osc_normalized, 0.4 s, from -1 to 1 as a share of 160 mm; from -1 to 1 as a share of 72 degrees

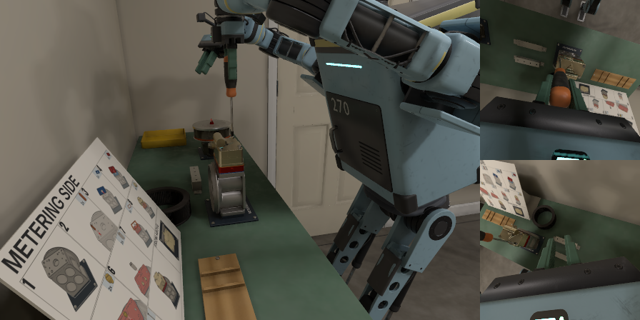R 466 -282 1213, 54 35 -76, 54 -84 0, 20. L 412 -69 1212, 1 -1 -100, -2 100 -1, 29. Base. Camera 556 735 1276, -19 -92 -35, -98 21 -3

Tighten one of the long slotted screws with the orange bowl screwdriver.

[0.000, 0.000, 0.000, 0.000, 0.000, 0.000, 0.64, -0.001, -0.007, 0.045, 0.001, 0.003, 0.471, 0.80, 0.000, 0.000, 0.000]
